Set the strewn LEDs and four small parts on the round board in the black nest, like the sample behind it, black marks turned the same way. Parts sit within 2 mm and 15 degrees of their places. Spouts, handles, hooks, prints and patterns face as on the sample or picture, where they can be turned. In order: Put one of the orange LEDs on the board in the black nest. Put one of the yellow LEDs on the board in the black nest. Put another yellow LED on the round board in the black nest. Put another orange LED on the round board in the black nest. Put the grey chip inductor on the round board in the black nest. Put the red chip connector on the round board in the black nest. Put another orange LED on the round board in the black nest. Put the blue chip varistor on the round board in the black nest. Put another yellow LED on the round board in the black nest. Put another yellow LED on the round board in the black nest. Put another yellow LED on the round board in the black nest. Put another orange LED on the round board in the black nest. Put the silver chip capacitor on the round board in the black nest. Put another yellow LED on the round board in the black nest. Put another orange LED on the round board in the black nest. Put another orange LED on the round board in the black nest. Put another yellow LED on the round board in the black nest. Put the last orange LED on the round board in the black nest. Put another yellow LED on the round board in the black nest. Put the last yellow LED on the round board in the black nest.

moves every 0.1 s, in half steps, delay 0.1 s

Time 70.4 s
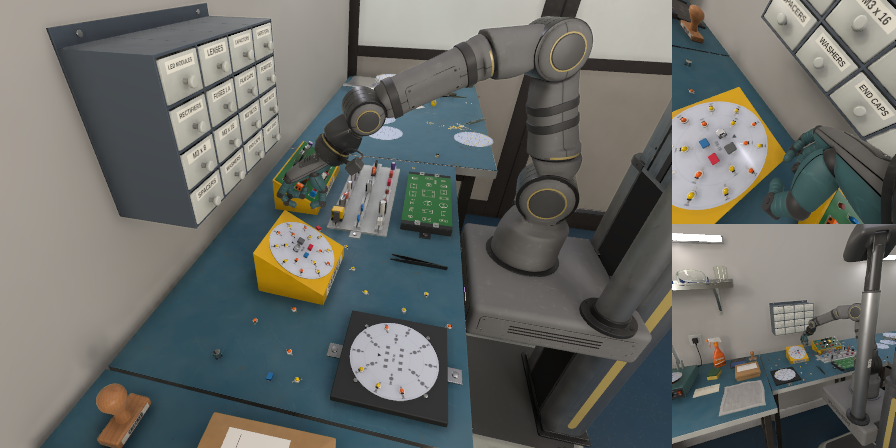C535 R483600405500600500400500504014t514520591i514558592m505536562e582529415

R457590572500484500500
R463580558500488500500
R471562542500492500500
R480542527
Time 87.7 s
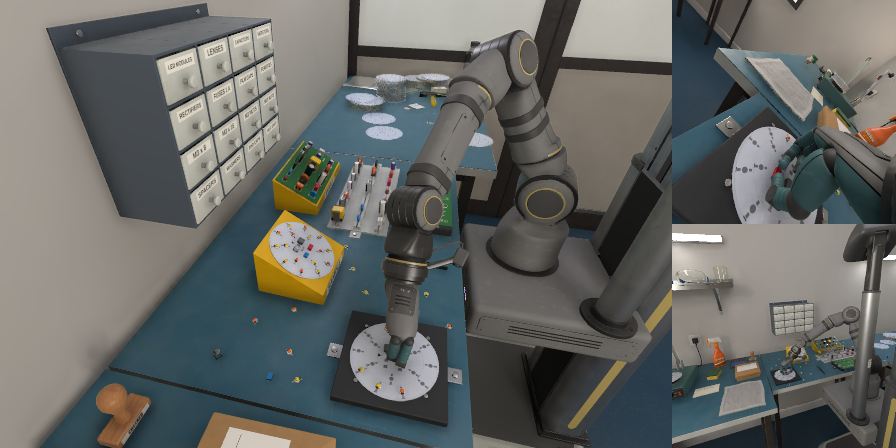C535 R525619335501600500473500404002t515526591i516546592m506536558e571535416

Rt500499500i500501500m500500501
Rt500498500i500502500m500500501
Rt500497500i500503500
Rt499494500i499509500m500500501
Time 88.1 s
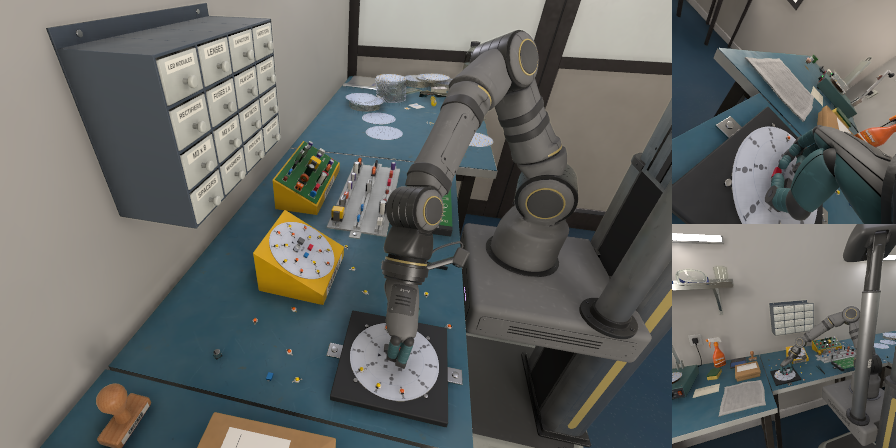C535 R525619335501600500473500404005t515525591i516548593m506536558e571535416

Ri498509499m500500503
Rt500498500i499507499
Rt500501499
Rt500502500i500501500m500500501
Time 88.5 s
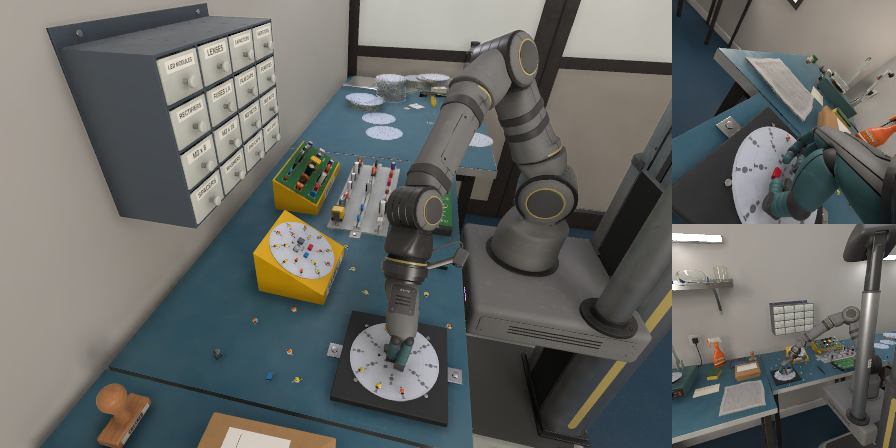C535 R525619335501600500473500404012t514522590i515557592m506536561e571535416

hold
R500494503
R497488502m500500501
R489482506500506500500
R479480508500512500500
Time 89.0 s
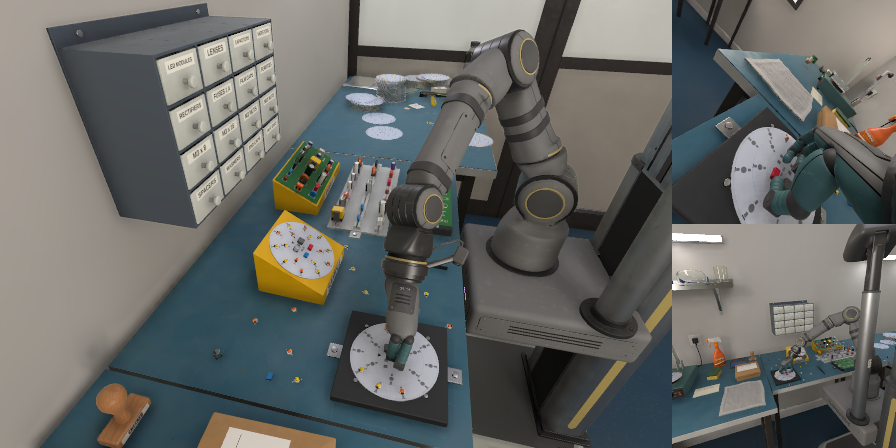C535 R525618335501600500473500404011t514522591i515557592m506536562e571534416

R462482513500522500500
R446486518498530501500
R430490523498538501500
R420492527498544501500
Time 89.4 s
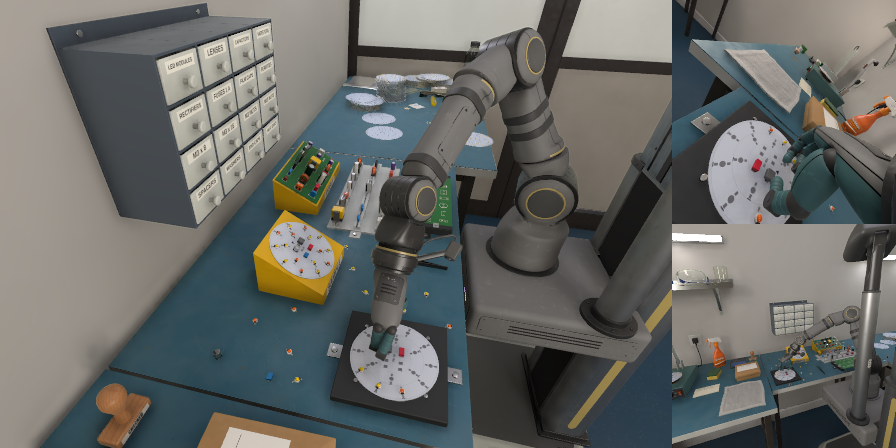C535 R517615337500600500458500409011t514522591i515557592m506536562e573533414

R416494528500548500500
R414496529501548502500
R413498528501548502500
R413498528501548502500
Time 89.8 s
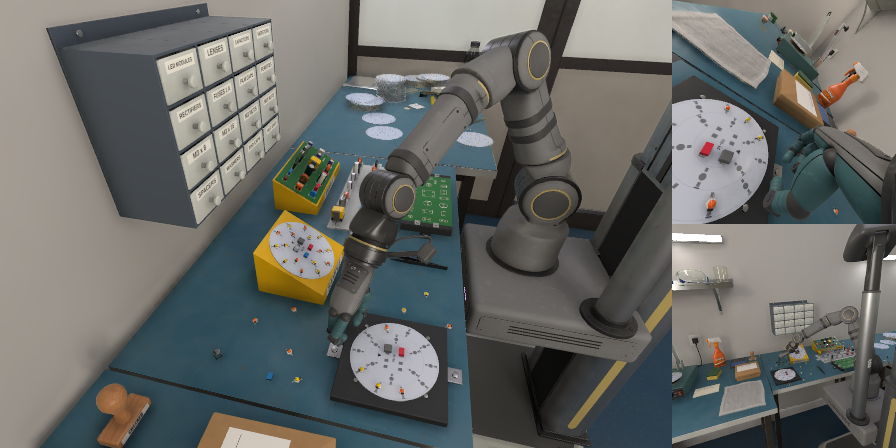C535 R503614342500600500435500424011t514522591i515557592m506536562e572533409

R413500528500550500500
R414504529500550500500
R414506529501550502500
R414508529501548502500
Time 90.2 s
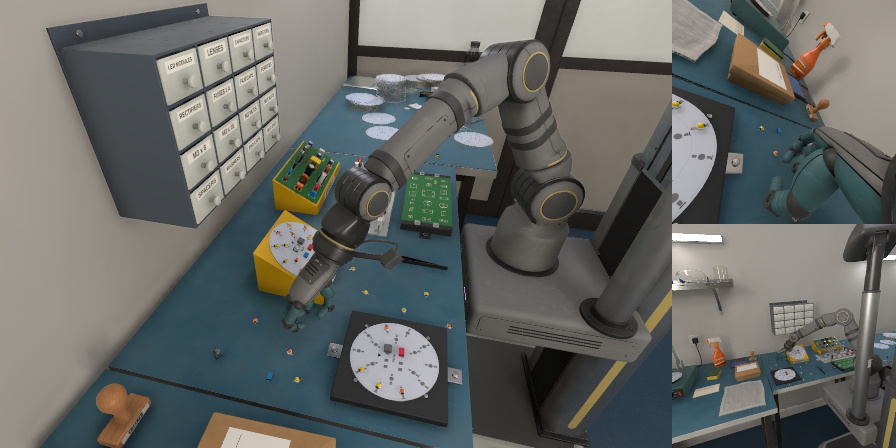C535 R488615346501600500416501445011t514522591i515557592m506536562e568536402

R414510529501548502500
R416512528500546503500
R426514525500542503500
R438514521500534503500
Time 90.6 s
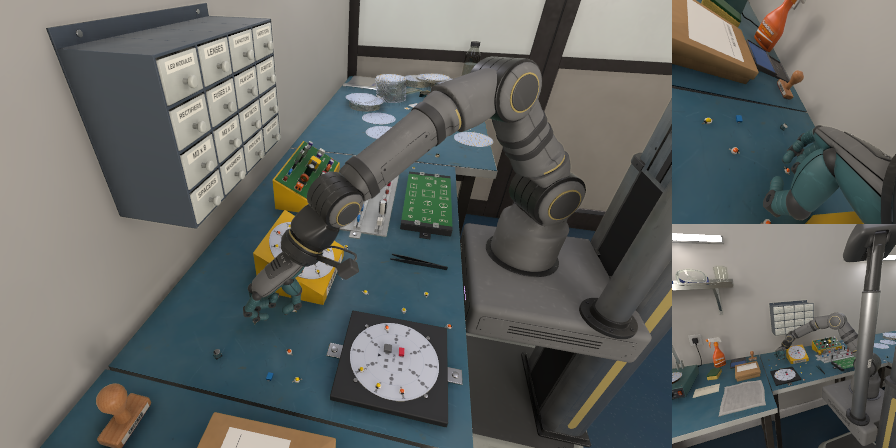C535 R474617351500600500405500470011t514522591i515557592m506536562e563541395

R455514517500522500500
R470514513500512500500
R483512508
R492508506
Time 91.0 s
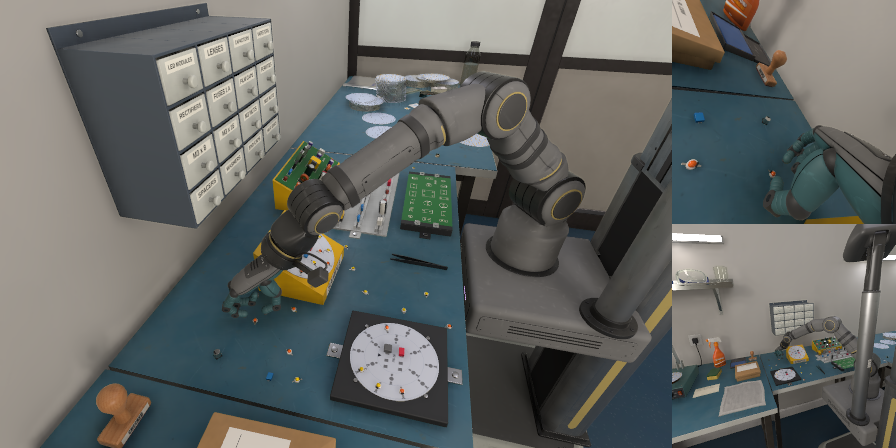C535 R468620353500600500402500479011t514522591i515557592m506536562e559545393

R497504502
hold
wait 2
R500506500t500503500i500497500
R500512497t500505500i500495500
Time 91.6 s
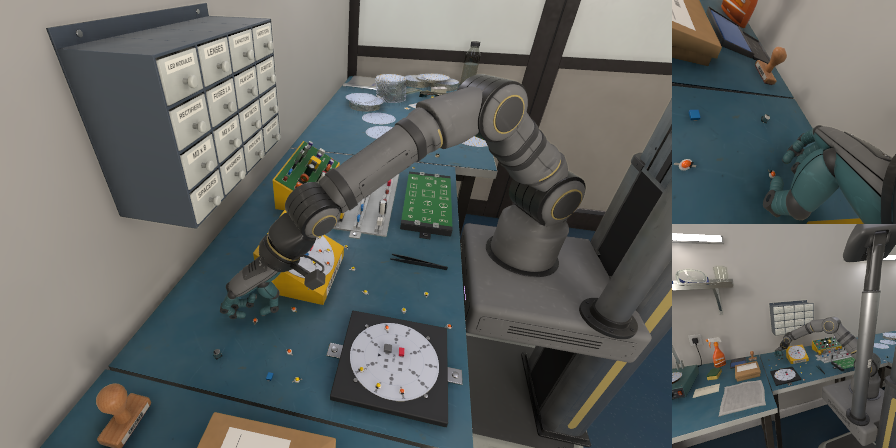C535 R467620353500600500402500479011t514522591i515557592m506536562e559545392

R500516497i500495500
R500514497i501495500
R500510500i501495500
Rt501501500i501495500
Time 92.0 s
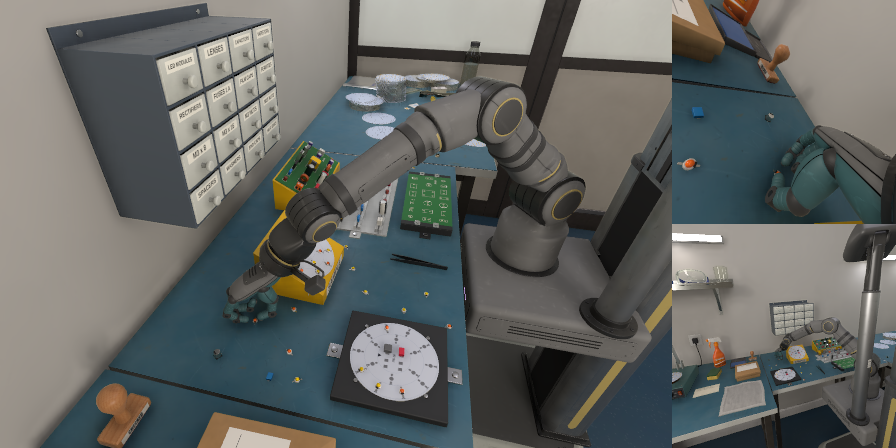C535 R467623352500600500402500479004t514527591i515551592m506536562e558546392

Rt500502500i500495500
Rt500503500i500495500
Rt500504499i500495499
Rt500504499
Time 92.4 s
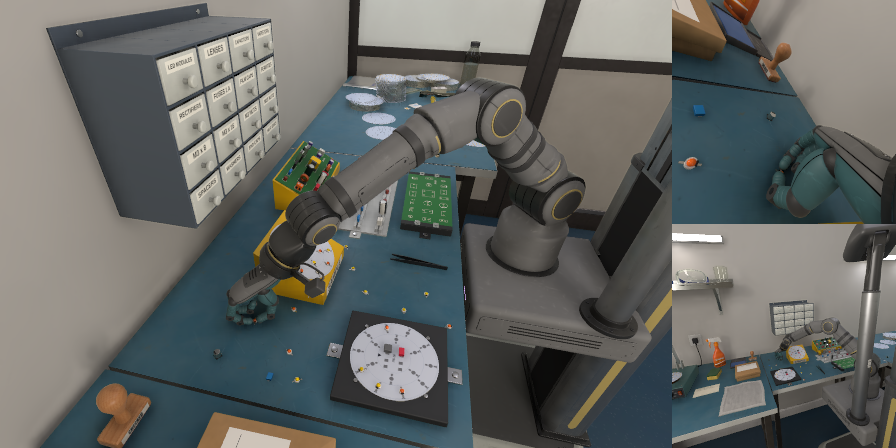C535 R467623352500600500402500479000t514529591i516545592m506536562e558546392

Rt500502498i500498498m500500499
Rm500500498
hold
R500498503m500500498
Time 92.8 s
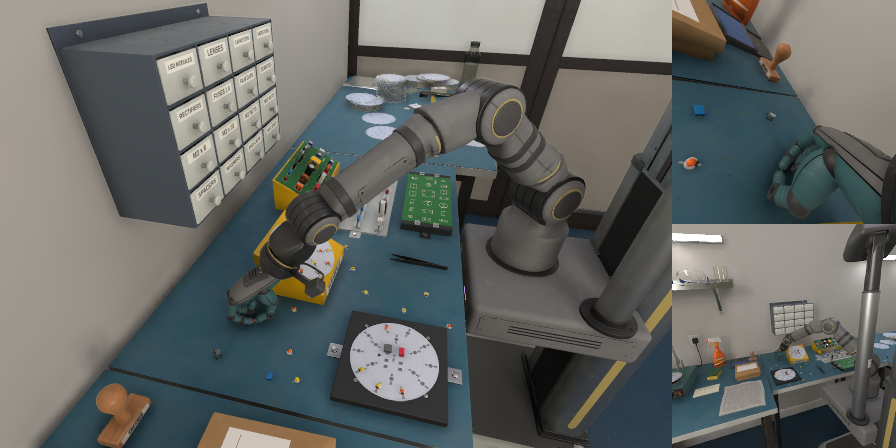C535 R467623352500600500402500479000t514529591i516545592m506536561e558546392

R500488503m500500498
R503478500
R512472496500502500500t500501499i500498499
R524470489500504500500
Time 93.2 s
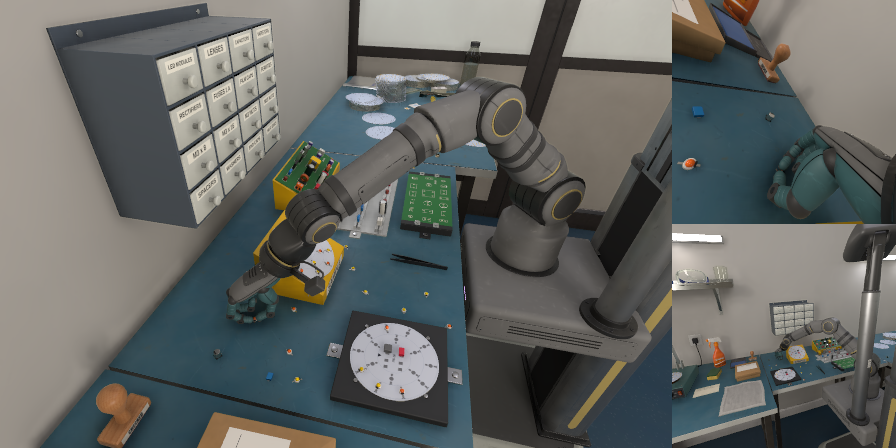C535 R467621352500600500402500479000t514529590i516545592m506536559e559545392

R548472477500508500500
R571476464500510500500
R591478454500514500500
R604480449500516500500
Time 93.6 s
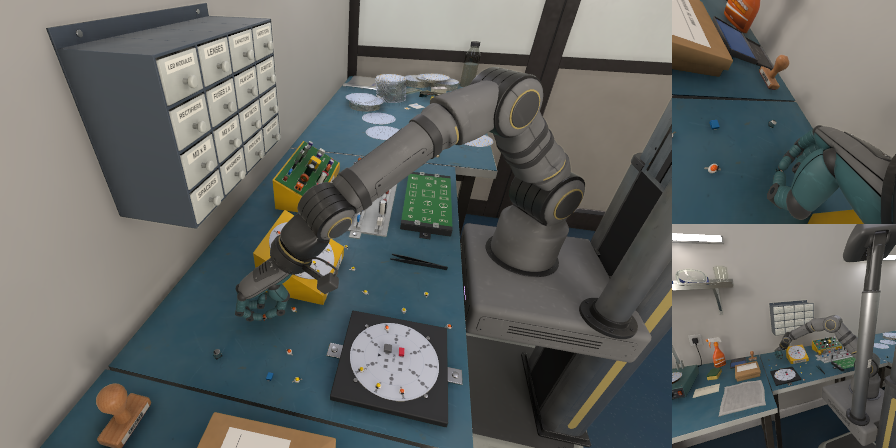C535 R476617348500600500401500484000t514528590i516545592m506536559e567540389

R609482445500518500500
R611484444500518500500
R612488443500518500500
R612492443499518498500
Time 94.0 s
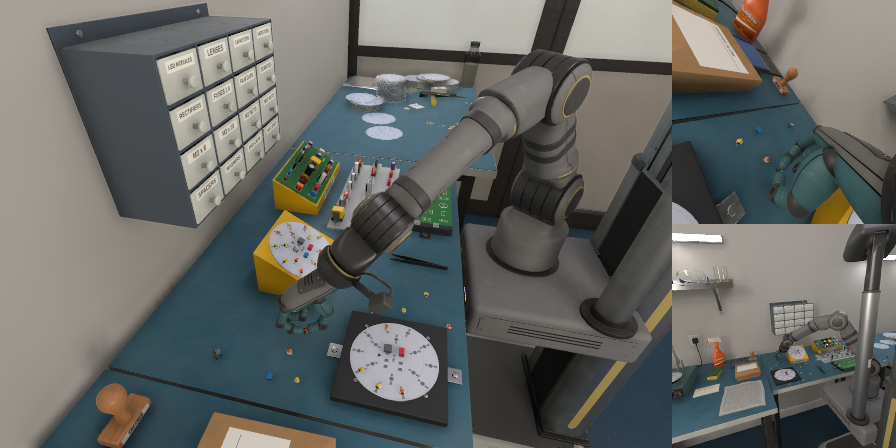C535 R494614339499600500400499494000t514528590i516545592m506536559e579534385

R613498445500518497500
R609500445500518497500
R597502452502516499500t501502500
R577504462500514500500
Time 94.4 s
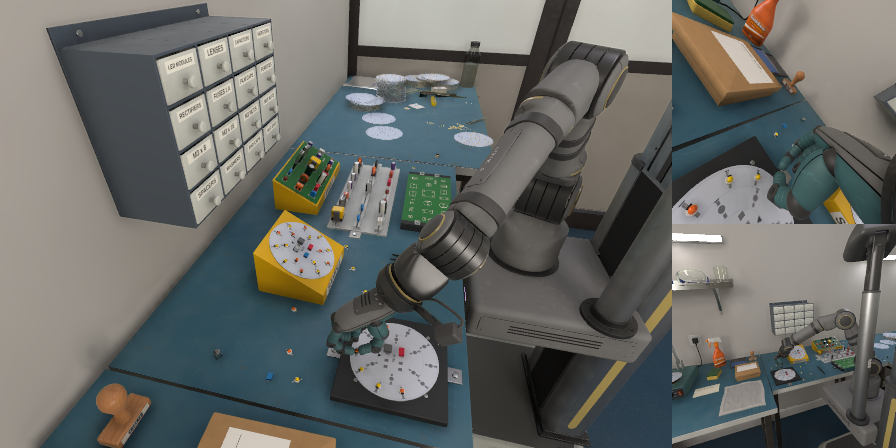C535 R512614329500600500400500504000t514528590i516545592m506536559e587532383

R547510479
R521514494
R502514503500502500500
hold
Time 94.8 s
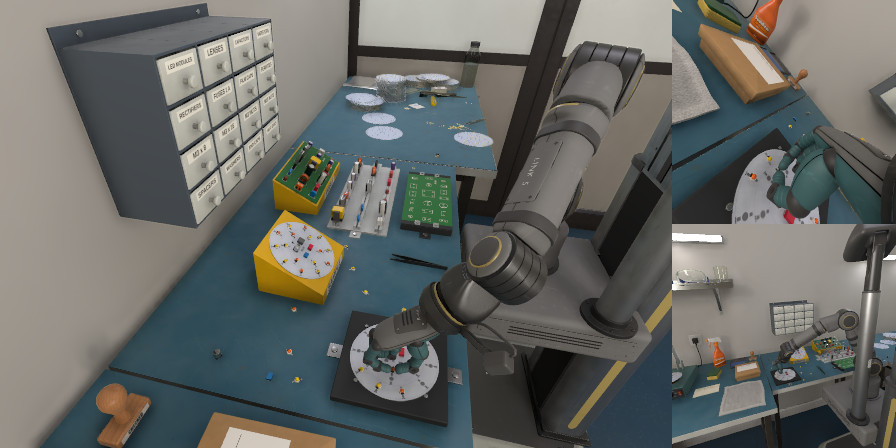C535 R520616325500600500400500509000t515529591i516545592m506536559e589532382

hold
hold
hold
R498506501500484500500
R499512498500470500500
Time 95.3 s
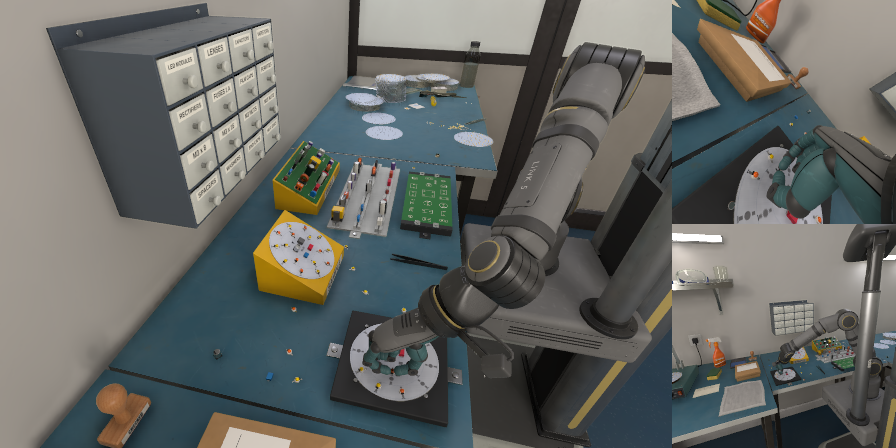C535 R520616325500600500400500509000t515529591i516545592m506536559e589532381

R499516498500468500500
R499514498499476498500
hold
hold
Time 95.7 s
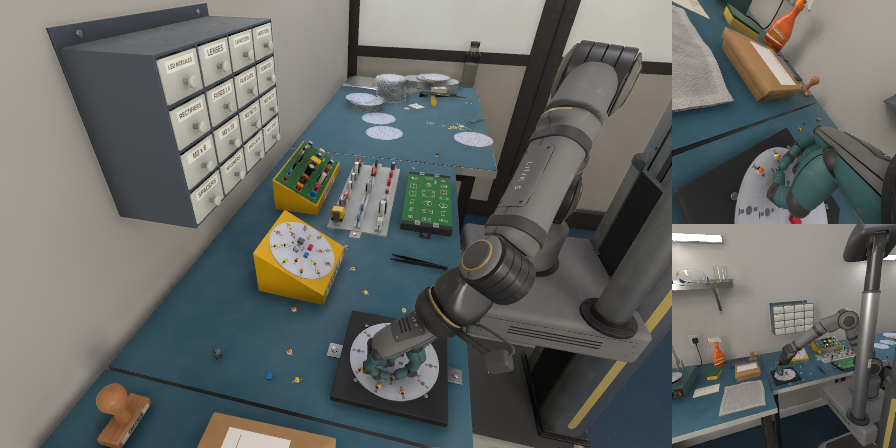C535 R520619325500600500400500493000t515529591i516545592m506536559e588532383

R500500503500498500500
hold
hold
R500498503t500501499
Rt500501500i500499500
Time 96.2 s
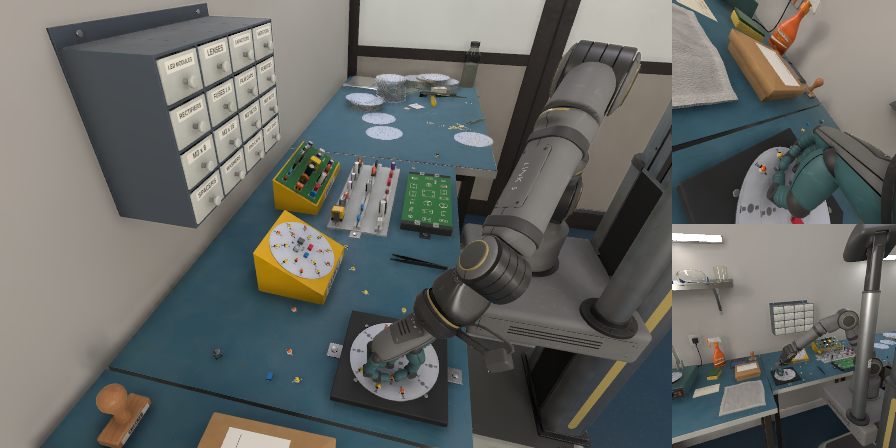C535 R520619325500600500400500491000t515529591i516545592m506536559e588532383

Rt500499500i500501500
Rt500498500i500502500
Rt500497500i500503500
Rt500497500i499507500m500500501
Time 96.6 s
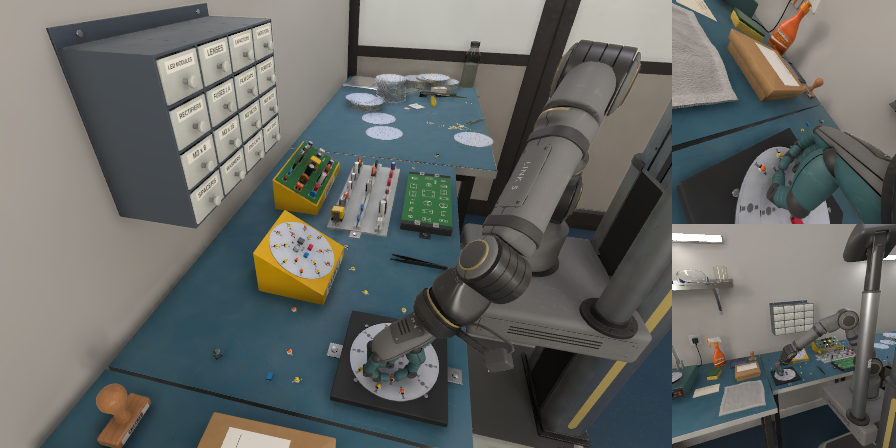C535 R520619325500600500400500491001t515528591i516546592m506536559e588532383

Rt500499500m500500502
Rm500500503
hold
R500492503
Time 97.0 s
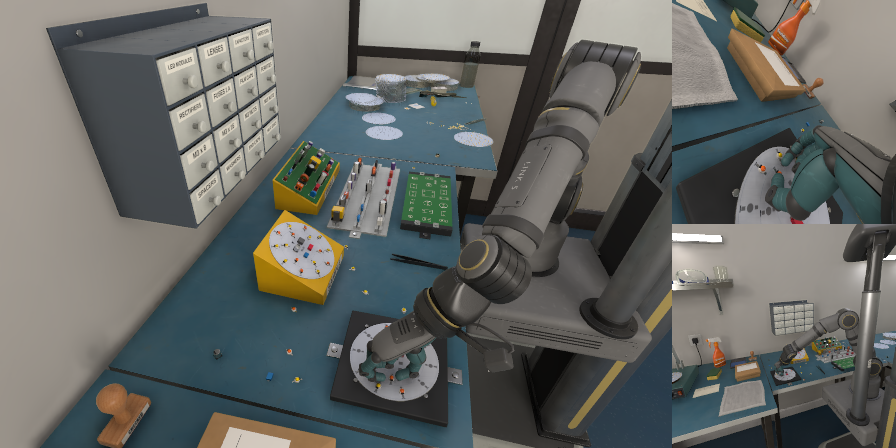C535 R520619325500600500400500491005t515526591i515552592m506536562e588532383

R500484503m499500501
R498476501
R498472501
R498478501
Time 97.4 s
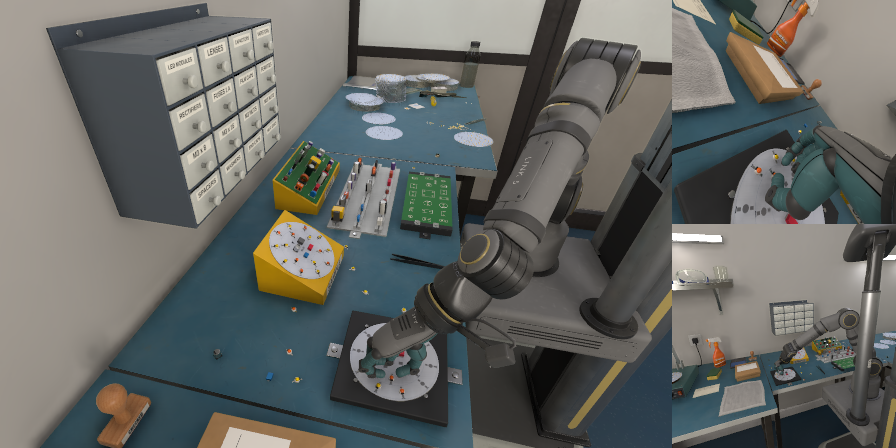C535 R520616325500600500400500492005t515526591i515553592m505536562e589531384

hold
hold
hold
R485498504500504500500t500497500i500503500
R466496505500508500500t499496500i499504500
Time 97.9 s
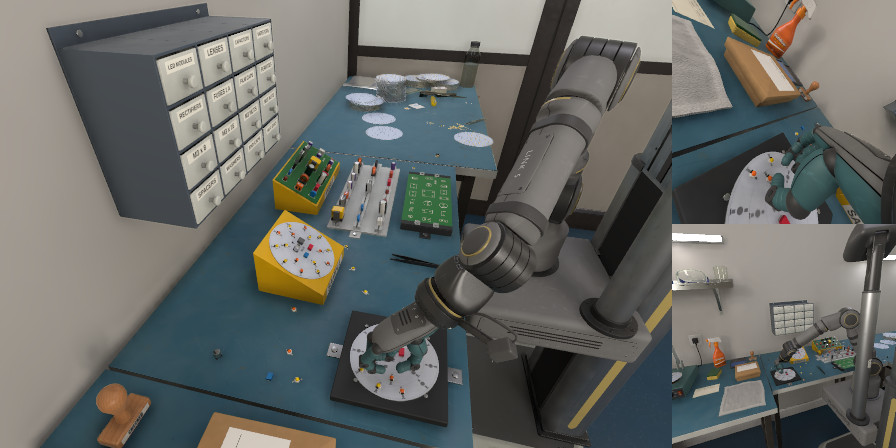C535 R520615325500600500400500491006t515526591i515553592m505536562e589531385

R439494506500514500500
R415494507500518500500t500498500
R392496506500522500500i500501500
R376500508500526500500
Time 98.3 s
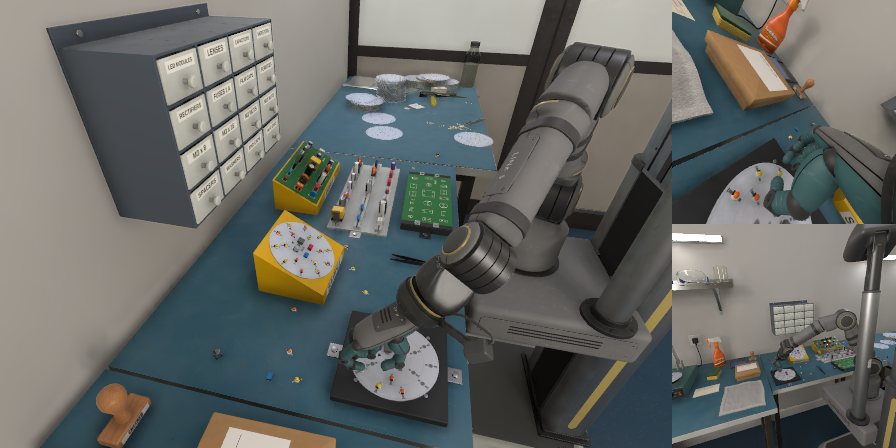C535 R510614326500600500400500500011t514522591i514556592m505536562e583535380

R369508509498528501500
R369516509498528501500
R387520510498522501500
R410520510498518501500
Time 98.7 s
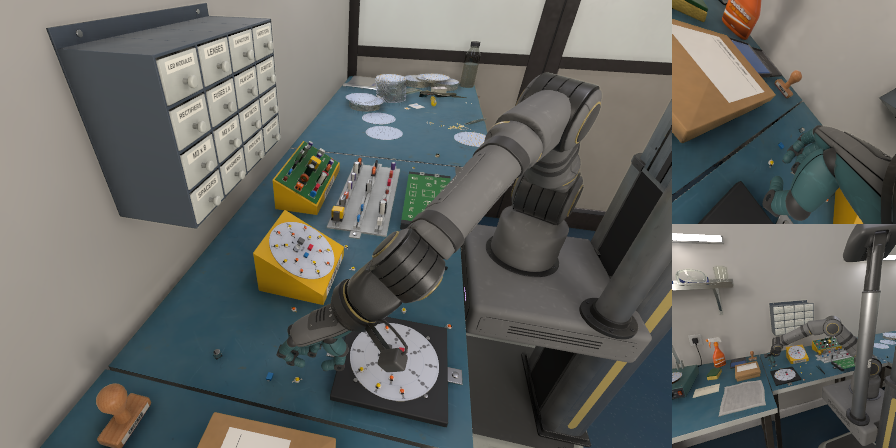C535 R488616327501600500401501515011t515522591i514557592m505536562e570546373

R440520510
R463518510500506503500
R482512509
R492506506
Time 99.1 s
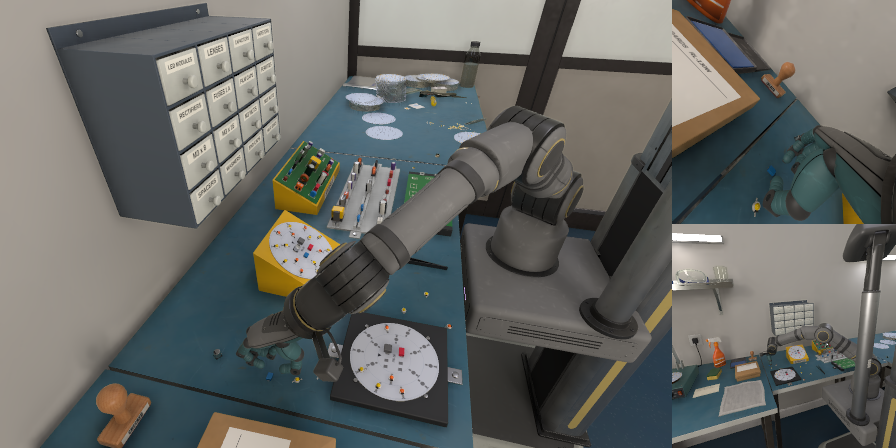C535 R478619328500600500402500521011t515522591i514557592m505536562e565552372

hold
R500500503
R500500503
hold
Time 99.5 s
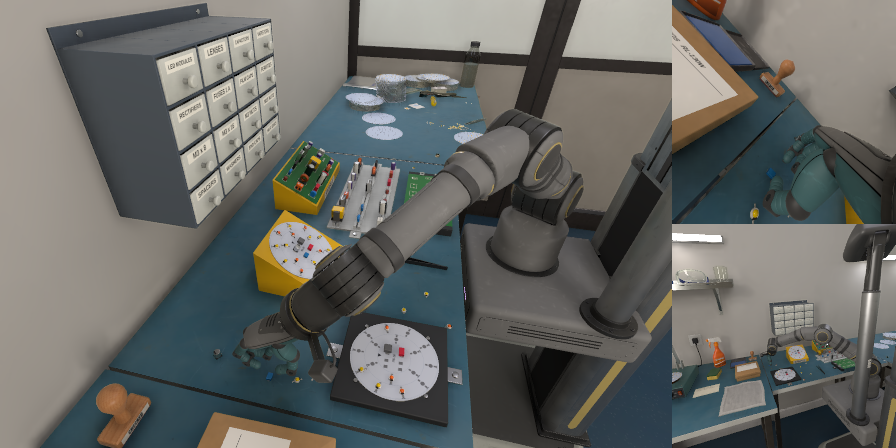C535 R478620329500600500402500522011t515522591i514557592m505536562e565552372

hold
R500506500t500505500i500495500
R500514497500502500500
R499518496i501495500
R499516498i501495500
Ri501495500
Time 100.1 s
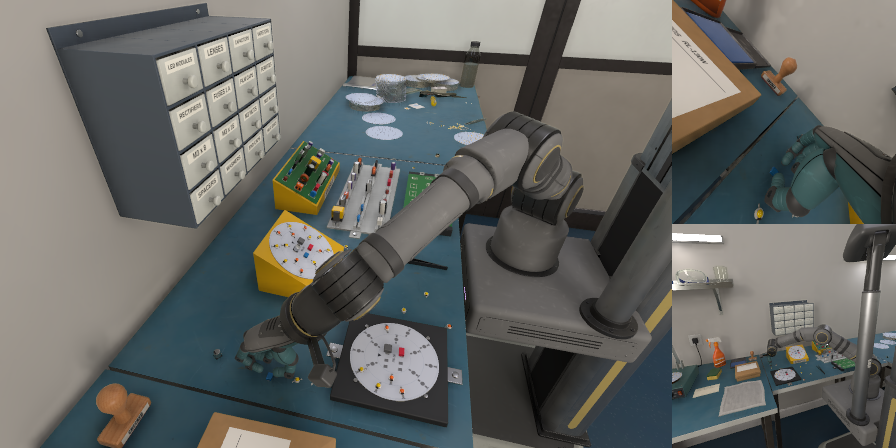C535 R477622328500600500403500522005t515527591i515552592m505536562e564554371

Rt500501500i500495500
Rt500502500i500494500
Rt500503500i500495500
Rt500504500i501495499
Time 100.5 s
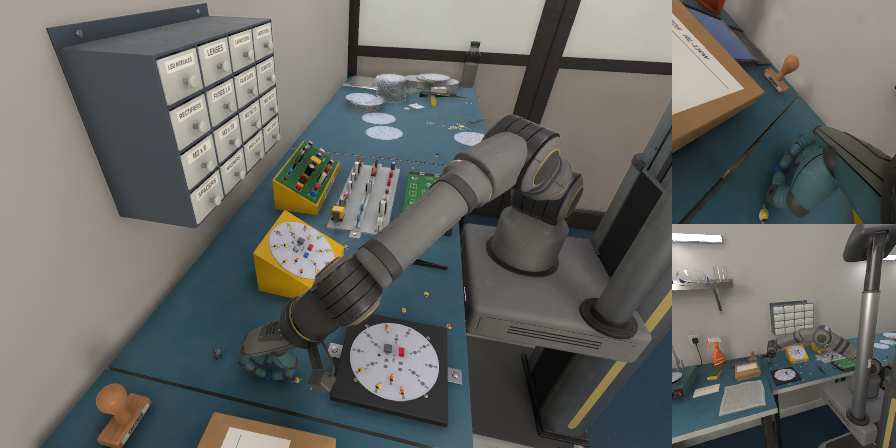C535 R477623328500600500403500523000t515528591i515546592m505536562e564554371

Rt500500499i500498499
Rt501502498i501497498m500501498
Rm500500498
Rt501503499i501496498m500500497
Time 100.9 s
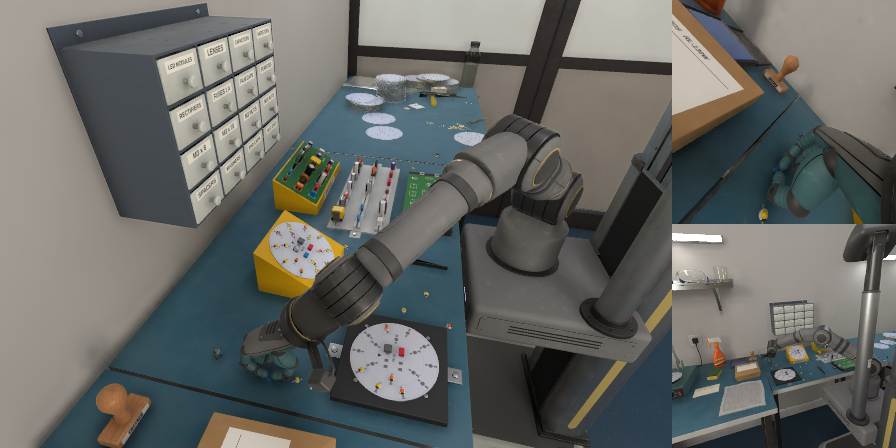C535 R477623328500600500403500522000t515529590i516545592m505536561e564554371

Rt500503499m500500497
R498492501
R501484502
R511474502
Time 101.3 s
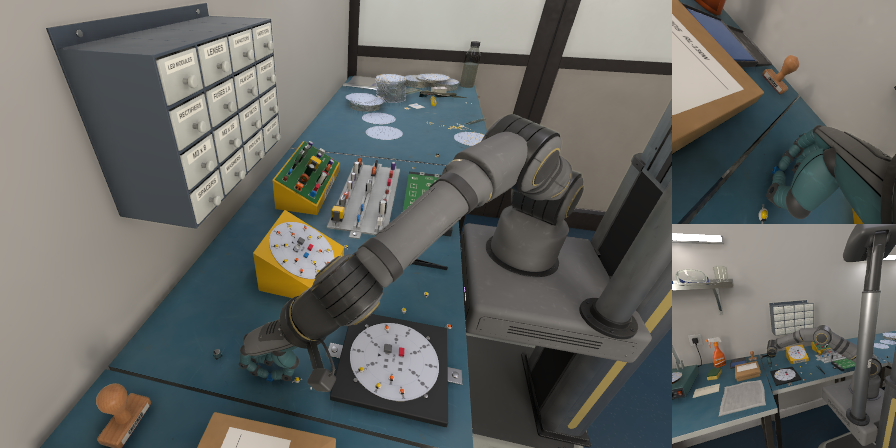C535 R477622328500600500403500522000t515528591i516545592m505537558e564554371

R527470502
R551470504500502500500
R574472505
R596474505499504498500e558438524
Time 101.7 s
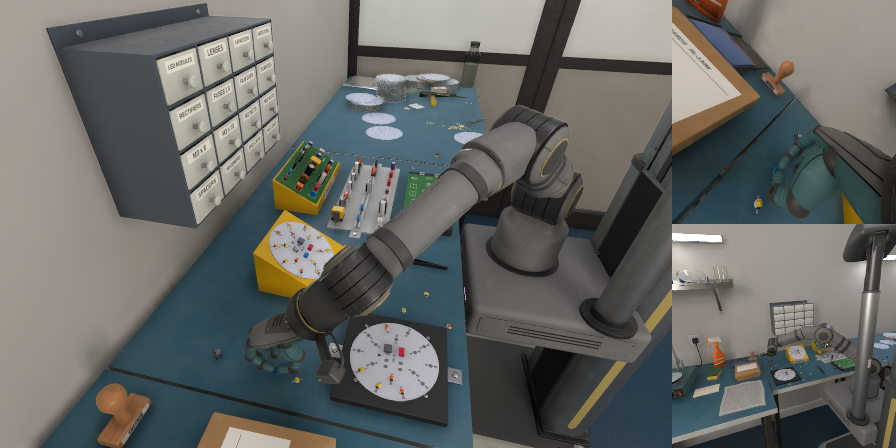C535 R482618328499600500403499523000t515528591i516545592m505537558e569548372

R611476504
R619480505502504499500
R621486504502504499500
R622492506502504499500
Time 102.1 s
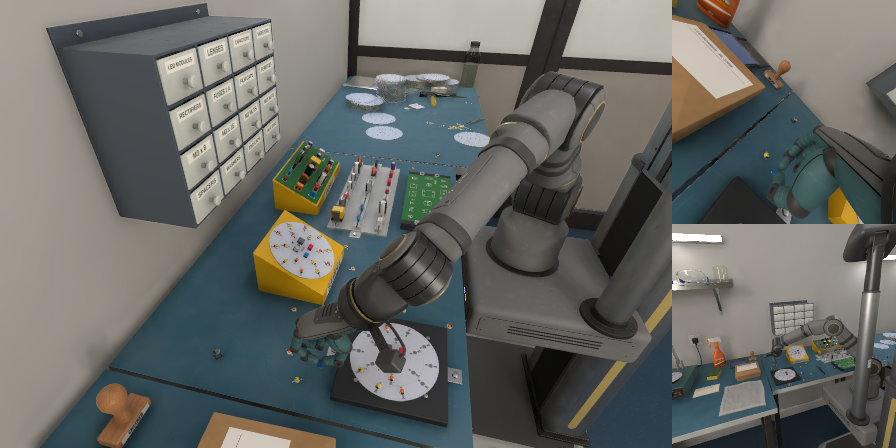C535 R501614329500600500403500525000t515528591i516545592m505537558e581538377

R619496505
R605502506500504500500
R583506507
R549510508
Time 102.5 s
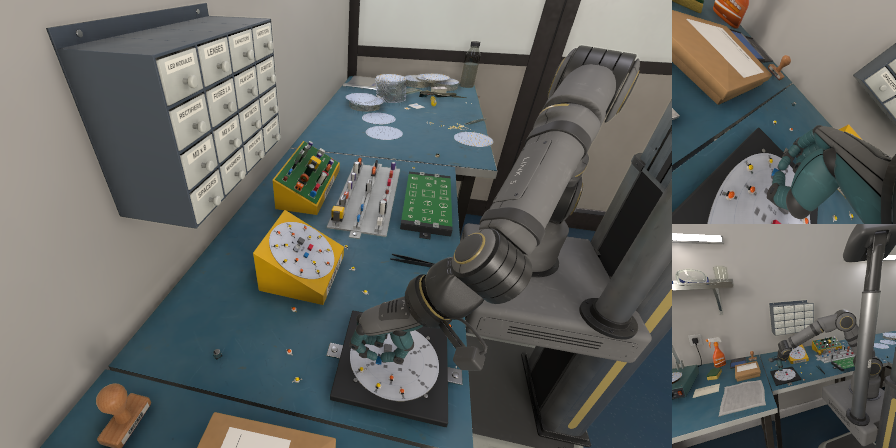C535 R520614329499600500404499526000t515528591i516545592m505537558e589532382

R523512510500502497500
R504512509
R498508507
hold
